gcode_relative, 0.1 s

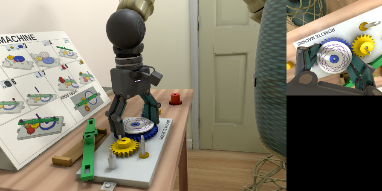R 489 254 36, 0 0 -100, 54 84 0, 92. Camera 272 726 268, 36 -89 -29, -93 -35 -8

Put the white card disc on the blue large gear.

G91 G1 X0.0 Y0.0 Z0.0 A0.0 B0.0 C0.0 S91.3
